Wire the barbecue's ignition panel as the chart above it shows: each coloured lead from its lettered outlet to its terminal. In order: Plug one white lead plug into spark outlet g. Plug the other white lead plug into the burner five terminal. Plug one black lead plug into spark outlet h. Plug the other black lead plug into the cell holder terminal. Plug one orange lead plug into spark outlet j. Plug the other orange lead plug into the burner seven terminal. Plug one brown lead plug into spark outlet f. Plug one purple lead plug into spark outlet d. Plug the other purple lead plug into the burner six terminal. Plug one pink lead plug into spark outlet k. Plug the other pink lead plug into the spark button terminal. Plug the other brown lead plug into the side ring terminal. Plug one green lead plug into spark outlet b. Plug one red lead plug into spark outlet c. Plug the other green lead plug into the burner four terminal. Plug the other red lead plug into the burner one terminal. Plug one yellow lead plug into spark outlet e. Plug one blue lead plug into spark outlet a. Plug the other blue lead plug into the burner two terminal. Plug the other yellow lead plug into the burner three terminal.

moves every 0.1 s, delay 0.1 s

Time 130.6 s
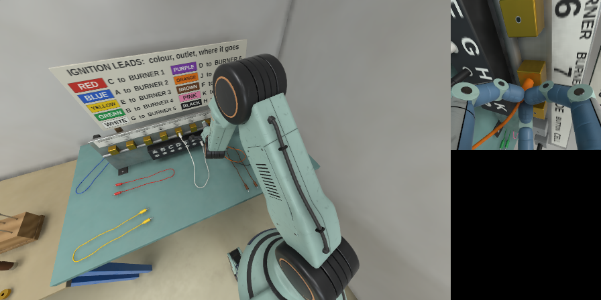C551 R477642397482539590549424542004t500489632i505503631m489506632e509538312

hold
hold
R499500505t500502499i499499499m504498498
R500500502t500500501i500500501m501500500
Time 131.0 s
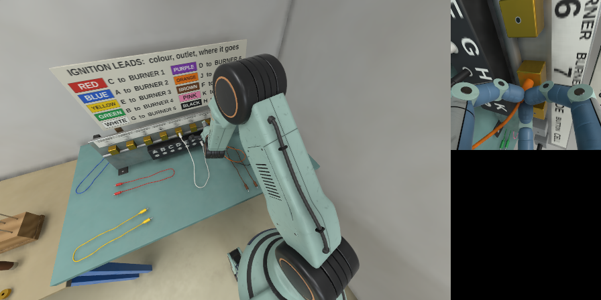C551 R477642397482539590549424542004t500489632i505503631m489506632e509537312

R501500501t500498500i502501500m498501500
R501500500t500499500i501501500m499501500
R501498498t500497500i503502500m497502500
R502496494t500499500i501501500m499500500
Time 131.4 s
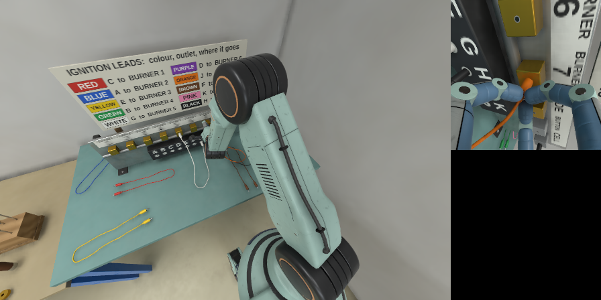C551 R477641396482538591549424542007t500487632i506504631m487507632e509537311

R503491487t500492500i510506501m494503500
R504488481500499499500i510506501m495503500
R511487473497496494500i509505501
R518490468494493488500t500498501
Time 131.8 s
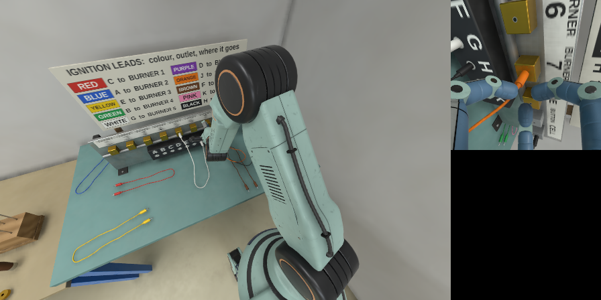C551 R480637387481541589545423545023t500480632i516510632m482510632e512530305

R519496472492490483500
R517501478491487479500
R515504482492485478500
R513504484492484479500
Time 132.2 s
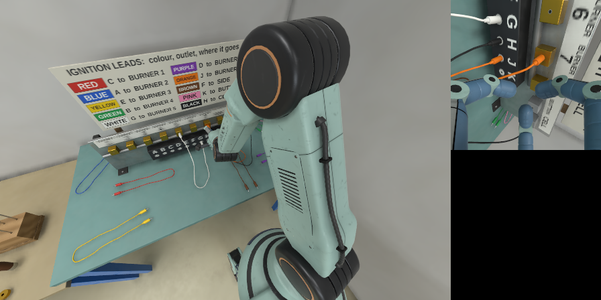C551 R487637377479556580512420559025t500479633i518511632m482510632e520522297

R513505485492483480500i501500500
R513506485492482480500
R513506486492482480500
R513506487492481481500
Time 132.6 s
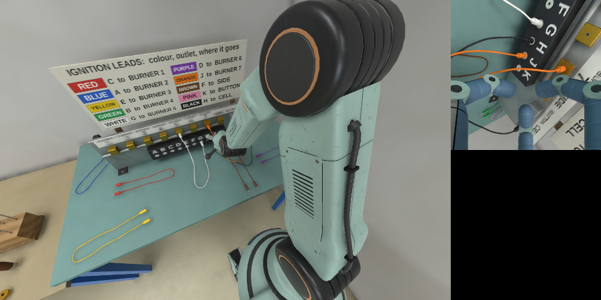C551 R493640370479571567472430565026t500479633i518510632m482510632e526518292

R512507487492481482500
R512507487492481483500
R512507488492480484500
R512508489491479485500
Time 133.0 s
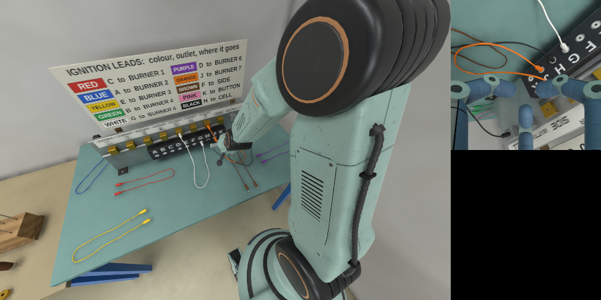C551 R498643364480583552437449559026t500479633i518510632m482510632e529516290

R512508489491478485500
R512509489491478486500
R512509489491478487500
R511509489490477489500
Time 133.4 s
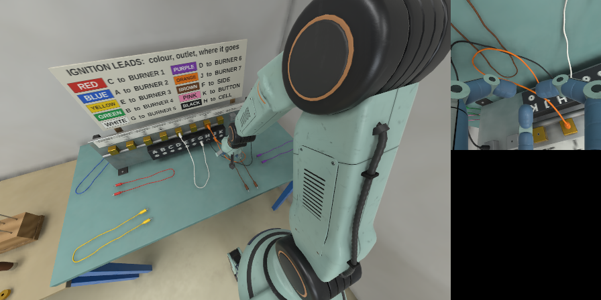C551 R503647358485593534412471538026t500479633i518510632m482510632e531516291

R511509489490477490500
R510509490490477490500
R510509490489476490500
R510509490488476491500
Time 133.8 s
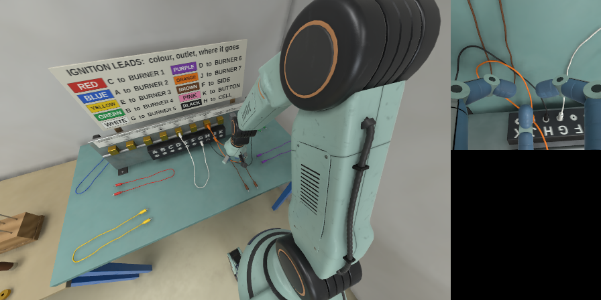C551 R508651353490598514401489508026t500479633i518510632m482510632e531518295

R510510491488477493500
R510511491487477494500
R509511491487477494500
R509511491487477495500
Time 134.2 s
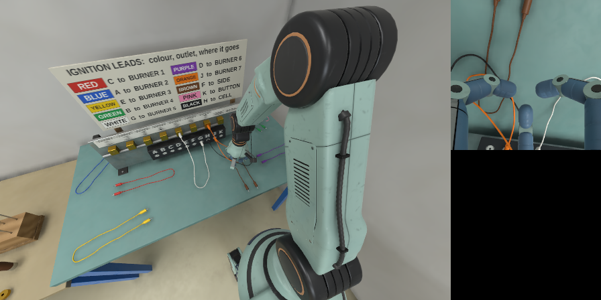C551 R512655348498600493404496474026t500479633i518511632m482510632e529523302

R509512491486477496500
R509512491485477497500
R509513492484477498500
R508514492483478498500
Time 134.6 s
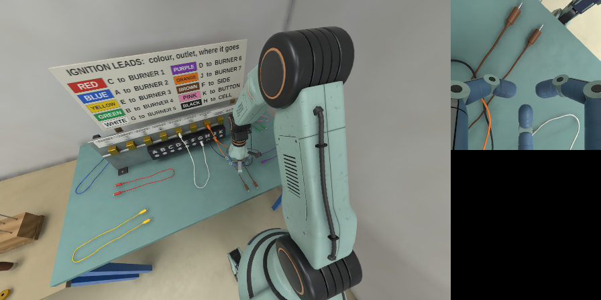C551 R517660343508596472418491443026t500479633i518511632m482510632e527530311

R508516492483479499500
R508518492483481500500
R507521493487488499500
R506522494491494499500
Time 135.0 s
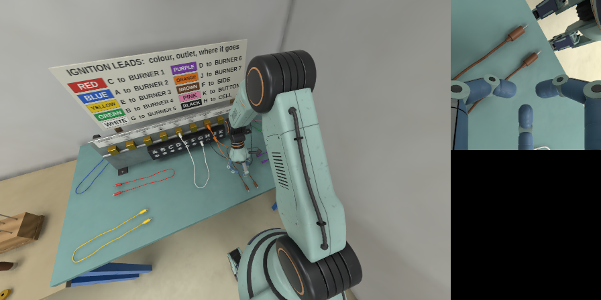C551 R520668339519587454435476428026t500479633i518511632m482510632e523541321

R503515496
hold
R500500500
hold
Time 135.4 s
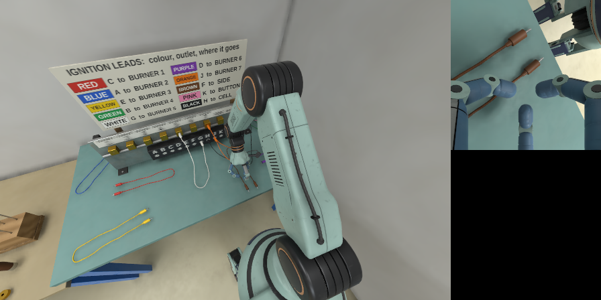C551 R521672338520585451437473427026t500479633i518511632m482510632e523545324

R501501499
R506506489500498499500
R511511478500496499500
R511514478500495499500
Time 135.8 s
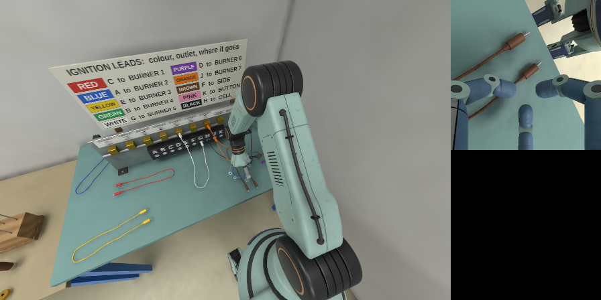C551 R524674334522585452438474426026t500479633i518511632m482510632e522544324

R508514484500496500500
R504514492500497500500
R502513496
R501510498
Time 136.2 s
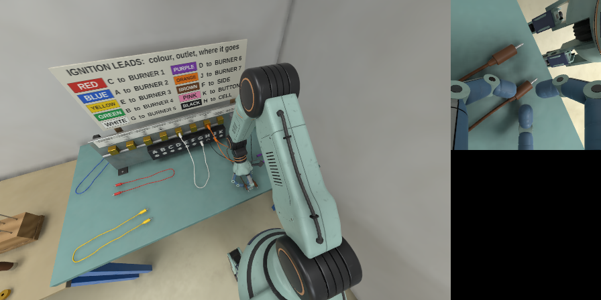C551 R526680329524585453442474423026t500479633i518511632m482510632e521547325

R500506500t500501500
R500504500t500503498i497498498m503498498
R500503500t500505500i496498500m504498500
R500503500
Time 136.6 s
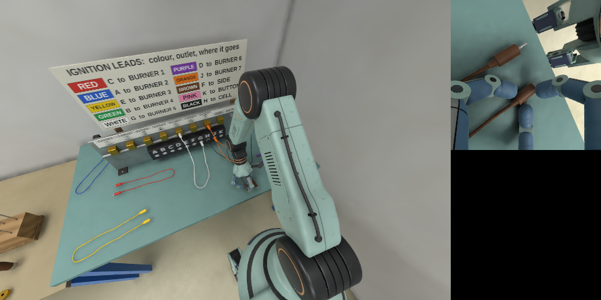C551 R526682329524585453442474423021t500482632i516509631m484510631e521548326

R500503499t500503501i497498501m503498501
R500503499t500504500i496498500m503497500
Rt500504500i498499500m503497500
R500500499t500499500i501500500m504497500
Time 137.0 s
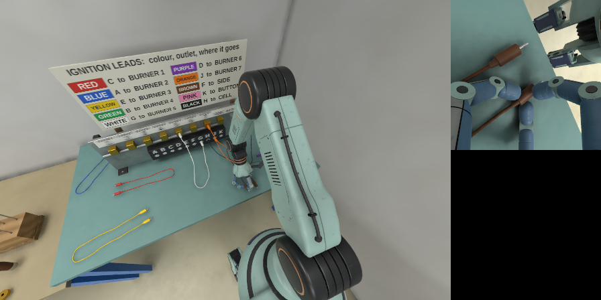C551 R526682329524585453442474423014t500486633i514509632m487508632e521548326

R500497499t500500499i498498499m501499499
R500493499t500503498i496497498m504497497
R500489500t500505497i495497497
R500486500t500504498
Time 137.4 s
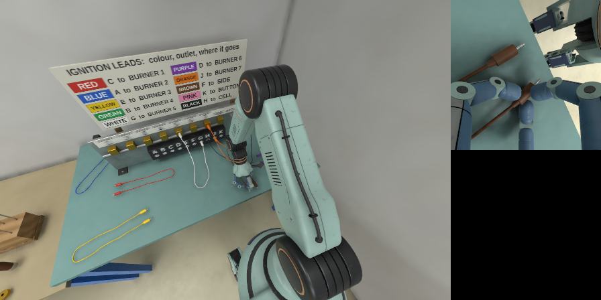C551 R526679329524585453442474423011t500486632i511506631m489508632e522546325

R500484500i498499499
R500482500t500504498i498499500m504496496
R500483500t500505497m505495495
R500490500
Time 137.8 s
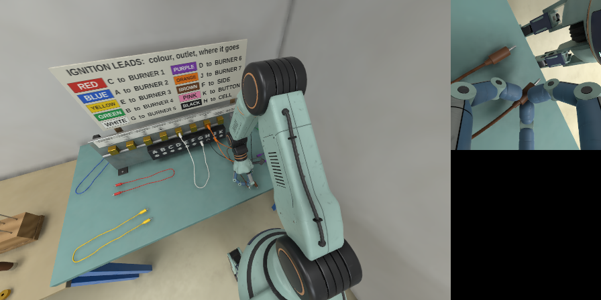C551 R526672329524585453442474423009t500486632i510505630m488508632e523541321

Rm506494495
hold
hold
hold
hold
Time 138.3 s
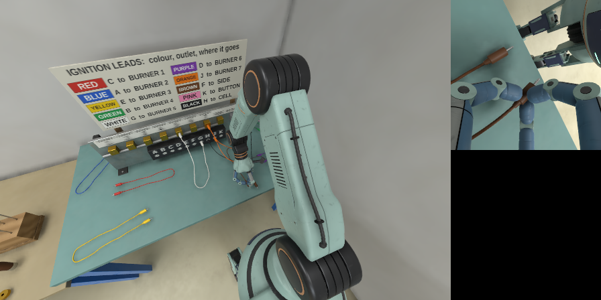C551 R526671329524585453442474423009t500487632i509505630m489508632e523540321

R496489495501498501500
R492475489503496501500
R486462481506495502500m505493495
R481453476508494504500
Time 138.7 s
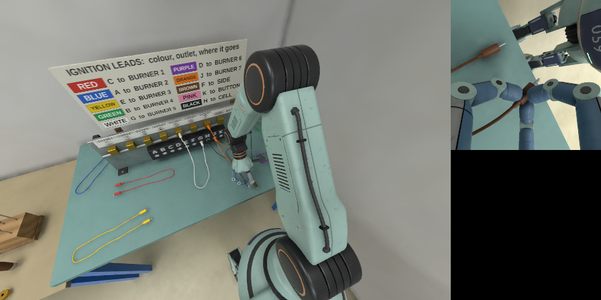C551 R523662325525587458446477419009t500487632i509505630m489508632e523531311

R477450473511496505500t500505497
R475451472513500506500t500506496i498499499m506492493
R472453472516504509500t500507496m507491493
R469456472517506512500i497498498m508491492
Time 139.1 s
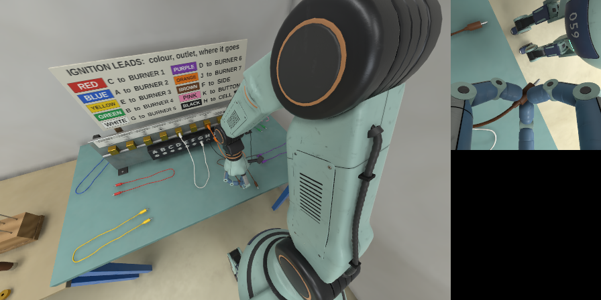C551 R512641314517596478449490415009t500486632i509505630m488507632e530513281

R466460473517509514500i498498499
R464465475515512516500t500507495
R464471478511515518500
R465476481507518519500i499500501m508490492
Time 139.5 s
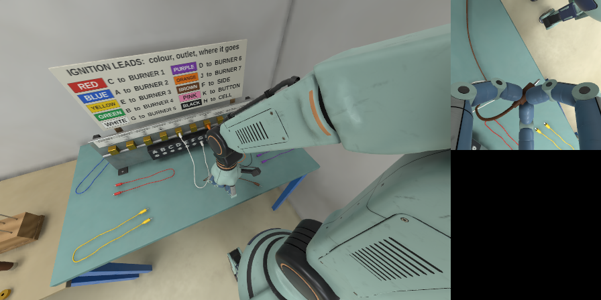C551 R496626304493600501437497423008t500486632i508504629m488507632e547507256

R466482485504520518500
R467488490501521516500
R469493493497522515500
R471495496495523515500
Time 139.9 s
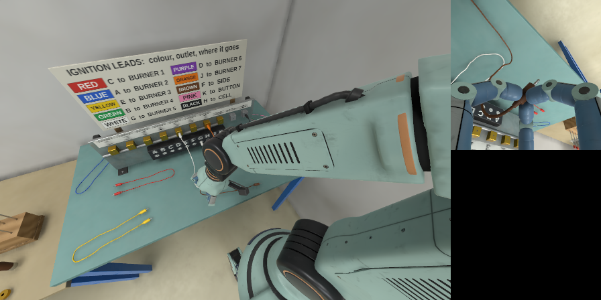C551 R481620299472596510418482445008t500486632i508505629m488507632e554507251

R474498498494524513500
R477501500493524512500i500500501m509490491
R478503503493524511500
R481505505492524510500
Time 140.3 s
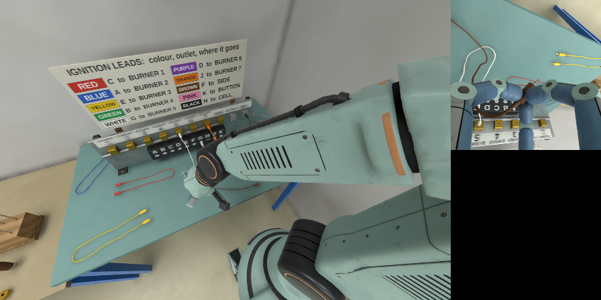C551 R471620299460591514409463479008t500486632i508505629m488507632e552507254

R482506506491524509500i501500502m508490491
R484507508492524508500
R486509510492524508500
R487510511492524508500
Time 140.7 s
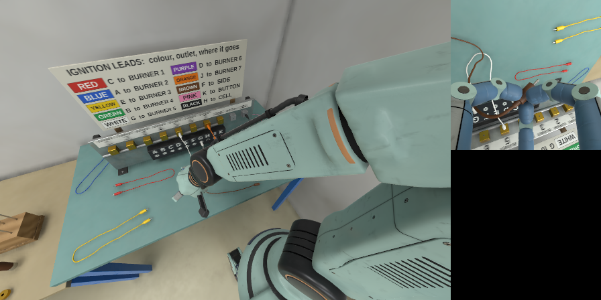C551 R464623303455587518414452517009t500486632i509505630m488507632e545507259

R488510512492524508500
R489510513492524508500
R491511515492524508500
R493513517492524507500
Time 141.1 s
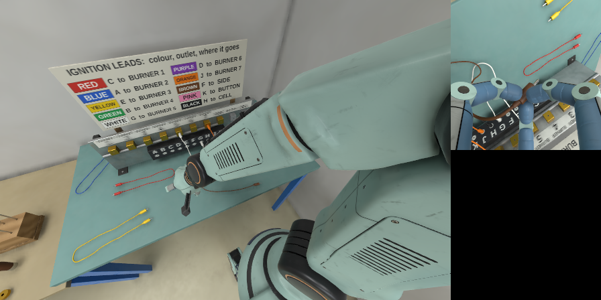C551 R459628309453585525433448552009t500486632i509505630m488507632e537508265

R494514519493524507500
R495515520493525508500i501501502
R496515521494524508500
R496515523494524508500
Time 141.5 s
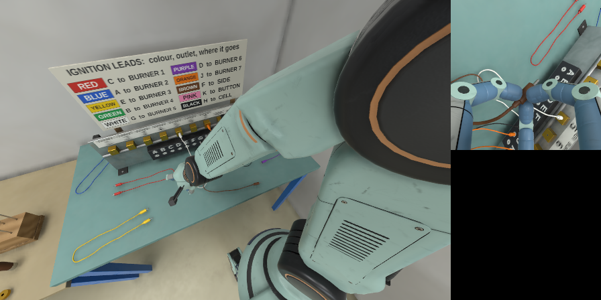C551 R457634318455583533462449577009t500486632i509505631m488507632e528510271

R498517525494525508500
R499518527495525508500
R500518529496525508500
R501518530496525508500
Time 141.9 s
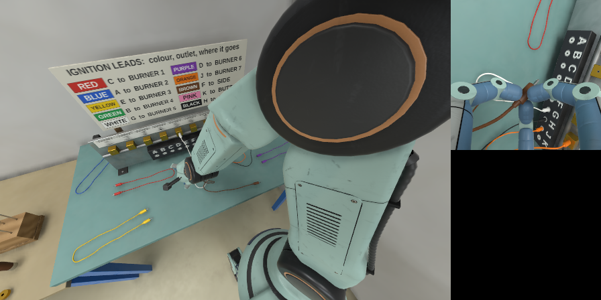C551 R456642330459581542500454589010t500486632i510505632m488507632e518515280

R502519533497525509500
R503521535498525509500
R504522539499525509500
R504523542499524509500
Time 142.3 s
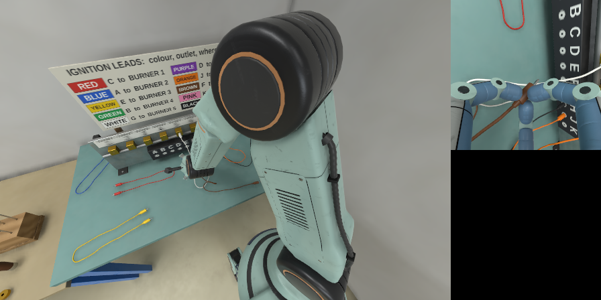C551 R458650345467578553539460583010t500486632i510505632m488507632e509523290

R504524546500521508500
R504526551502518506500
R502526553503513504500
R499525551503508502500t500508495i493496494m511494493
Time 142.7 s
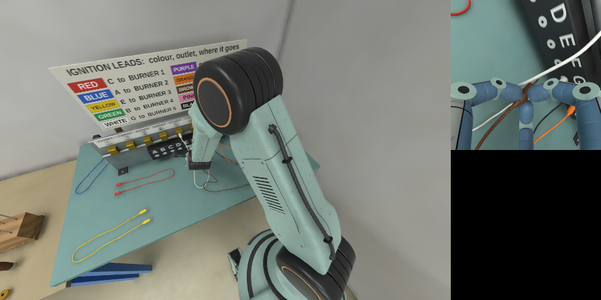C551 R459662367475574562563464569010t500486632i510505632m488507632e502535304

R496520542503505501500
R495514530503503501500
R496507515
R498502505
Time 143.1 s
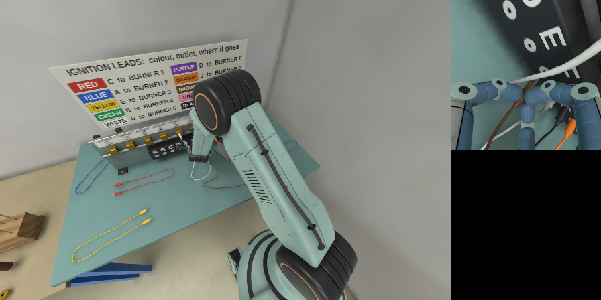C551 R458668381478572566568463564006t500487632i506503627m490509633e499545311

Rt500506497i499500502m507494495
hold
Rm507493494
Rt500507496i499500501
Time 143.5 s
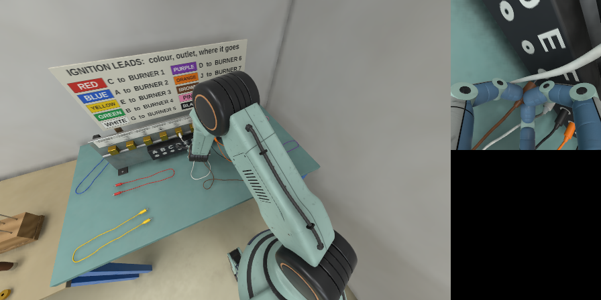C551 R458668381477572566567463564005t500487633i505503627m489509634e499545312

R500500499
R499500499
hold
hold
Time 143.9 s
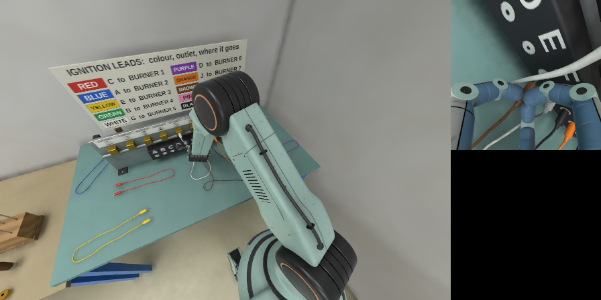C551 R457668381477572566567463564005t500488633i505503627m489509634e499545311

hold
hold
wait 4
R500500501501503498500
R499500501503506495500
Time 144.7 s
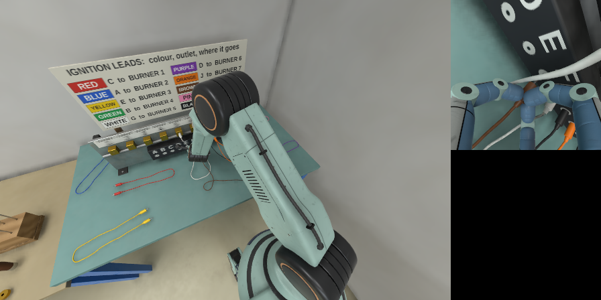C551 R458668381478572566567462563005t500488633i505503628m489509634e498545311

R499501501503507494500
R499501501503507494500
R499500502502505496500
R499500503
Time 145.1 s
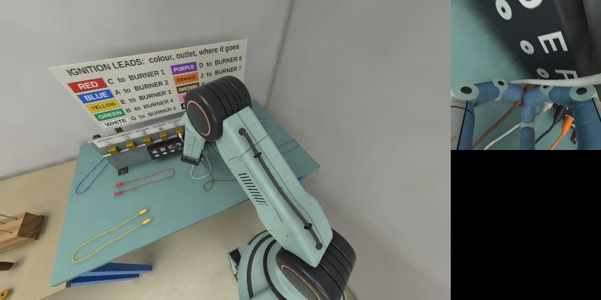C551 R458668382490570571570454555005t500488633i505503628m489509634e494547310

R499500504
R498500505
R498500504
R498500504
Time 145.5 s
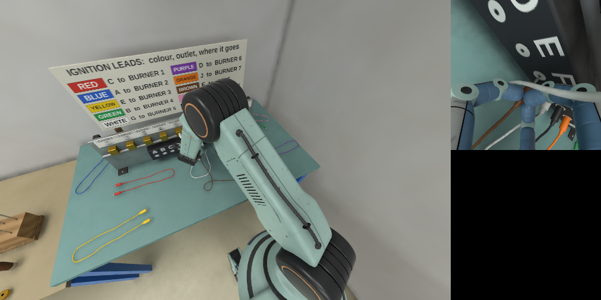C551 R457668383492570571570453554005t500488633i505503627m489509634e494548310

hold
Ri499499501m508492493
Rt500508495i498499500m509491492
Ri497498499m510491491
R500500502501500500500t500509494m511491491
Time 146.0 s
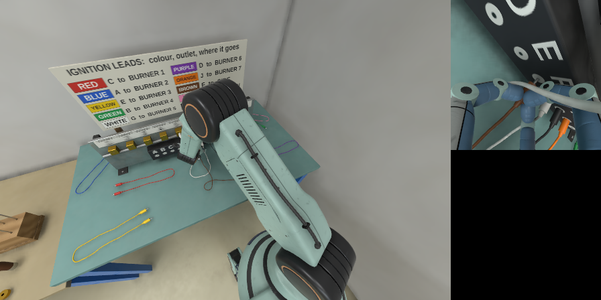C551 R457668384492570571570453554005t500488633i505503627m489509634e494548310

R499498503506499501500
R498496505510498503500
R498496505508499502500
hold
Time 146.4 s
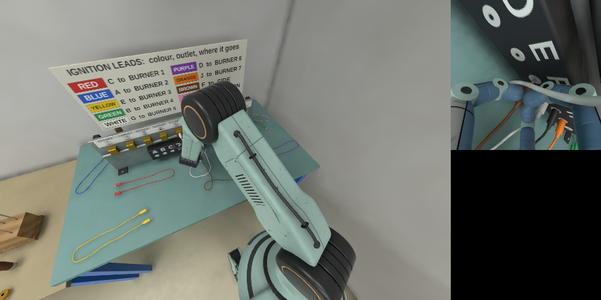C551 R456667385489563577570450551005t500488633i505503627m490509634e493550311

R498499503
Ri496498499
Rt500506495i500500501m507492493
Rt500500498i506503504m501496497
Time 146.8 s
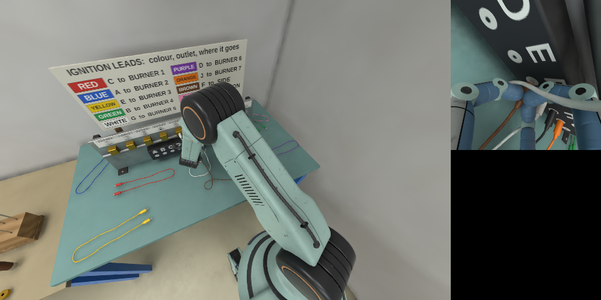C551 R456667385489563577570450551005t500488634i505503628m490509634e492550311

Rt500495499i510506505m496499499
Rt500495499i510506505m495500499
R500500501t500496500m495500500
Ri506504503
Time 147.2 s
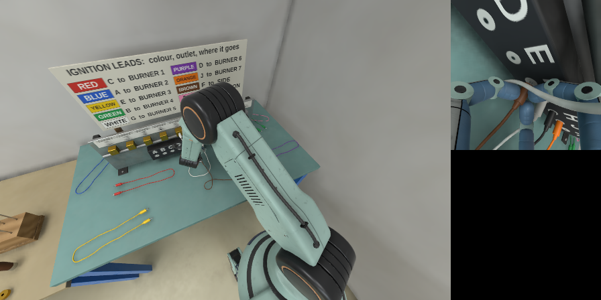C551 R456667385489562578570449550015t500483632i511506631m485509633e492550311

Ri506504503m499500500
Rt500501500i507504503
R500500500t500501500i507504503m501500500
R500500500500499501500i508504503
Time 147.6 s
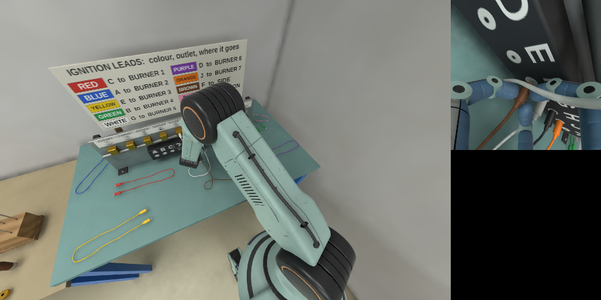C551 R456667385489562578570449550017t500483633i513508631m484509633e492550311

R501500499503497504500
R503500498507495507500i507503503
R503501496508494509500
R503502495508493509500i499499500
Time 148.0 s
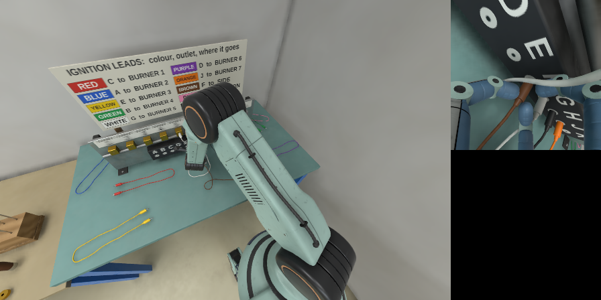C551 R457667384479554581571452551022t500483633i520511634m485509633e493551312

R503502496508493509500i496498499
R503502496508493509500i496498498
R502501497505496506500
Ri498499499
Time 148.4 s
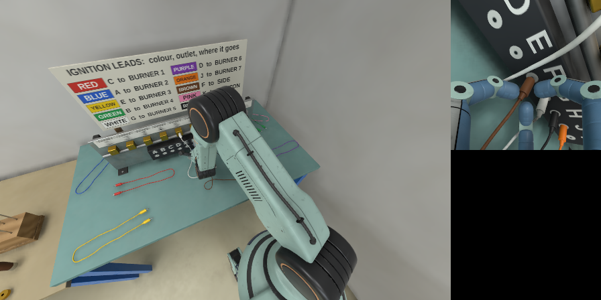C551 R457667382466543584572455552019t500483633i516509633m485509633e494555316

hold
hold
R500501500t500505500i496498500m504497500
R500501499i496498500
Rt500505500i496498500m504497500
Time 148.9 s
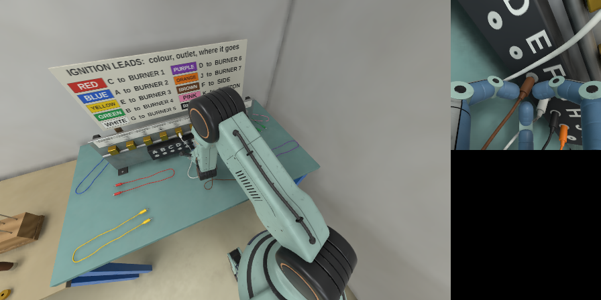C551 R457667382466542584572455552014t500485633i514508633m487507633e494556316

R499500501t500504500i496497500m505498500
Rt500504500i496498500m505498500
R499500502t500505500i496498500m501500500
R499499503t500499500i495498500
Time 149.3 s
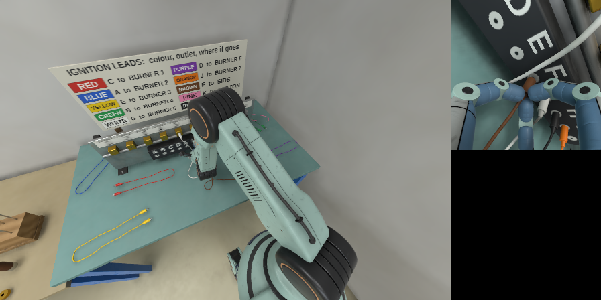C551 R457667382466542584572455552004t500490633i509505633m491506633e494556316

R498499505i496497500
R497499507t500504497i496497496m506496496
R497499507m507496496
R497499508
